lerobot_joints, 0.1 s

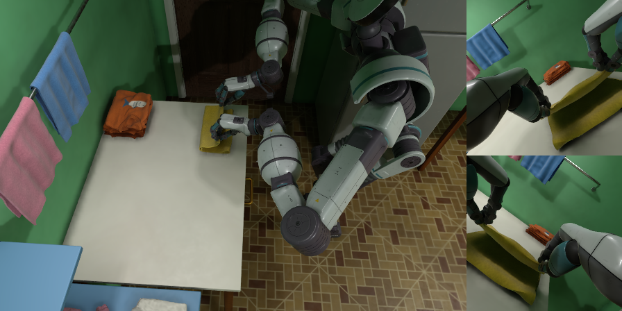R joints 108 50 -113 137 -7 -78 100, 618 -89 865, 48 5 -88, 86 14 48, 0, tips 22 47 154, 30 64 155, 6 63 154. L joints 86 55 -88 137 -6 -75 85, 618 105 869, 47 -5 -88, -87 14 -47, 0, tips 21 -47 154, 31 -61 155, 6 -63 154. Torso joints 417. Base. Camera 523 997 1963, 2 -59 -81, -100 -6 1
{"right_j1.pos": 107.7, "right_j2.pos": 50.4, "right_j3.pos": -113.2, "right_j4.pos": 136.8, "right_j5.pos": -6.8, "right_j6.pos": -78.4, "right_j7.pos": 100.4, "right_grip.pos": 0, "right_thumb_x.pos": 21.9, "right_thumb_y.pos": 47.4, "right_thumb_z.pos": 153.8, "right_index_x.pos": 30.4, "right_index_y.pos": 63.8, "right_index_z.pos": 155.2, "right_middle_x.pos": 6.1, "right_middle_y.pos": 62.8, "right_middle_z.pos": 153.6, "left_j1.pos": 86.1, "left_j2.pos": 55.4, "left_j3.pos": -88.1, "left_j4.pos": 137.4, "left_j5.pos": -6.1, "left_j6.pos": -74.8, "left_j7.pos": 85.2, "left_grip.pos": 0, "left_thumb_x.pos": 20.5, "left_thumb_y.pos": -46.7, "left_thumb_z.pos": 153.8, "left_index_x.pos": 31.4, "left_index_y.pos": -61.5, "left_index_z.pos": 154.6, "left_middle_x.pos": 6.4, "left_middle_y.pos": -63.1, "left_middle_z.pos": 153.7, "t1.pos": 416.6, "forward.pos": 0.0, "left.pos": 0.0, "turn_left.pos": 0.0}

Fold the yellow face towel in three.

{"right_j1.pos": 104.9, "right_j2.pos": 50.1, "right_j3.pos": -114.1, "right_j4.pos": 136.8, "right_j5.pos": -12.3, "right_j6.pos": -80.2, "right_j7.pos": 101.5, "right_grip.pos": 0, "right_thumb_x.pos": 24.9, "right_thumb_y.pos": 77.1, "right_thumb_z.pos": 141.5, "right_index_x.pos": 29.0, "right_index_y.pos": 44.7, "right_index_z.pos": 146.1, "right_middle_x.pos": 6.6, "right_middle_y.pos": 55.3, "right_middle_z.pos": 149.5, "left_j1.pos": 83.1, "left_j2.pos": 55.5, "left_j3.pos": -89.3, "left_j4.pos": 137.6, "left_j5.pos": -12.8, "left_j6.pos": -75.1, "left_j7.pos": 86.8, "left_grip.pos": 0, "left_thumb_x.pos": 24.3, "left_thumb_y.pos": -77.1, "left_thumb_z.pos": 141.4, "left_index_x.pos": 28.9, "left_index_y.pos": -42.7, "left_index_z.pos": 146.3, "left_middle_x.pos": 6.4, "left_middle_y.pos": -56.1, "left_middle_z.pos": 149.9, "t1.pos": 416.6, "forward.pos": 0.1, "left.pos": 0.0, "turn_left.pos": 0.0}
